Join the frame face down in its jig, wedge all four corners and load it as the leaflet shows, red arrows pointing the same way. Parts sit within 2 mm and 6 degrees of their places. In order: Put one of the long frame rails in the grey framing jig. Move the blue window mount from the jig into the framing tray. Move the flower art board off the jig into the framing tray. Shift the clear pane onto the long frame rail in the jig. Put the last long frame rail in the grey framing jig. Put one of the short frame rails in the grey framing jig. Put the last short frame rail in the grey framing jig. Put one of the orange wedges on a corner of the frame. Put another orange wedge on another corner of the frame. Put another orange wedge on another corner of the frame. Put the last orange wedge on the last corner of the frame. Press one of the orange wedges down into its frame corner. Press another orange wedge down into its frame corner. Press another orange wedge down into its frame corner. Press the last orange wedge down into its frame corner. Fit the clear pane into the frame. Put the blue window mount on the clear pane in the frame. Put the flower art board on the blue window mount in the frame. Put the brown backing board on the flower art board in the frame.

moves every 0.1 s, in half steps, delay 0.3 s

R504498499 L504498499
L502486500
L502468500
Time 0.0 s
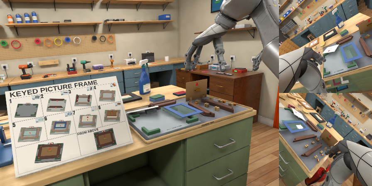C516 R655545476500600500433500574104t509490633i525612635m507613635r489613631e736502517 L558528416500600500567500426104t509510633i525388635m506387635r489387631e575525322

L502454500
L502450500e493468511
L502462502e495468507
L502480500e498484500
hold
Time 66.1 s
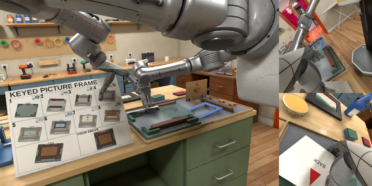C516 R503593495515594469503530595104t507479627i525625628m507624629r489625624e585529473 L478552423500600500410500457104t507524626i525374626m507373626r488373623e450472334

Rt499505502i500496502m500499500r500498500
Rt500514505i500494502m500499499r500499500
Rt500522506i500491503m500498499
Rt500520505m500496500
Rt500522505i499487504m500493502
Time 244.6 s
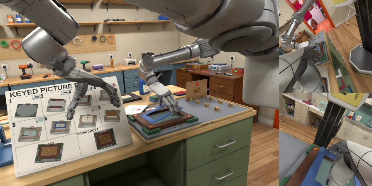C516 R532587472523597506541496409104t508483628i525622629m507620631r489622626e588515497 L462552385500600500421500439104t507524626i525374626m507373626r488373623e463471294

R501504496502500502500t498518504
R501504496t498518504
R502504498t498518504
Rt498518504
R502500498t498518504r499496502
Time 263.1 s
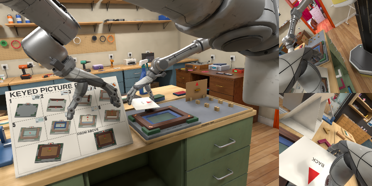C516 R498584500494600497407493465104t508482628i525621630m506620632r488621627e606504506 L462552385500600500421500439104t507524626i525374626m507373626r488373623e463471294

R518492469501462504500t498519504
R518492469503462504500t498519504i500487504
R518492469503462504500t498519504
R516494469501462504500t498519504e483516492
R516494469501460504500t498519504e485510492
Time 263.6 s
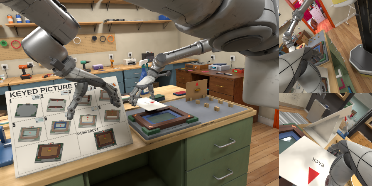C516 R501583492490599496425490435104t508482628i525621630m506620632r488621627e607510506 L462552385500600500421500439104t507524626i525374626m507373626r489373623e463471294

R516492469501460504500t498519504
R516492471501462504500t498519504
R518492469501462504500t498519504
R518494469503462506500t498519504i499487504
R518492469503462506500t498519504
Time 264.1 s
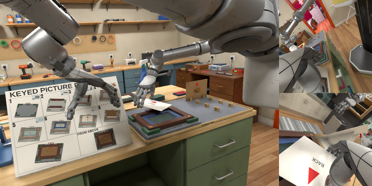C516 R505581484488599494453488413104t508482628i525621630m507620632r488621627e605512504 L462552385500600500421500439104t507524626i525374626m507373626r488373623e463471294

R518492469501462504500t498519505r501493502e472504490
R516492469501462504500t498519505e472498490
R516492471503462504500t498520504
R516494471503462504500t499521505i499488504m500495501r500495502
R516492469501462504500t499521505
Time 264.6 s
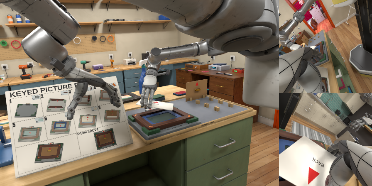C516 R509580475485598490486488402104t508481628i525620630m507619632r489620627e601513503 L462552385500600500421500439104t507524626i525374626m507373626r488373623e463470294

R516492469501462504500t499520504r500494502
R516492469503462504500t499520504r500493502
R516494469503462506500t499520504
R518496469503462506500t498519504e474496490
R514508474501468504500t498519504e474500488
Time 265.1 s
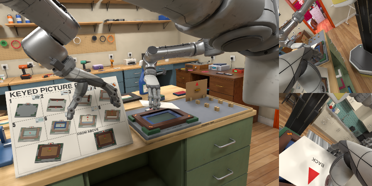C516 R512578468485598487521490403104t508482628i525621630m507620632r489621627e596514500 L462552385500600500421500439104t507524626i525374626m507373626r489373623e463471294

R510530482500480502500t498519504
R507536493500490500500t498519504
Rt498519504
R504502499t498519504
Rt498519504
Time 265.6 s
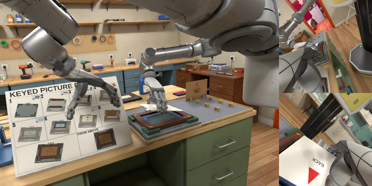C516 R515583462485598484544492410104t508482628i525621630m507620632r489621627e592516498 L462552385500600500421500439104t507524626i525374626m507373626r488373623e463470294

Rt498519504
R502502500t498519504
R502506500502502498500t498519504r500492503
R502510500503502495500t498519504
R502510500503502495500t498519504
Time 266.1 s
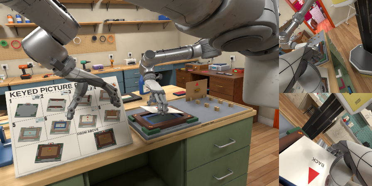C516 R515583462486598484544492410104t508482628i525621630m507620632r489621627e591516498 L462552385500600500421500439104t507524626i525374626m507373626r489373623e463470294

R502508500501500496500t498519504r500491503
R504508499t498519504
R504510501t498519504
R503508504t498519504
R503502506t498519504
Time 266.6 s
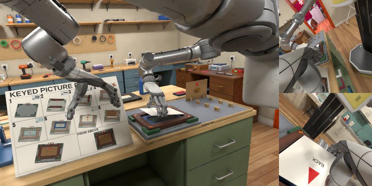C516 R515586462489598486543492410104t508482628i525621630m507620632r489621628e590517497 L462552385500600500421500439104t507524626i525374626m507373626r488373623e463470294

R503502504504500501500t498519504
R504504501507502503500t498519504
R506504497507502505500t498519504
R508504499507502503500t498520504
R508506499t498520504
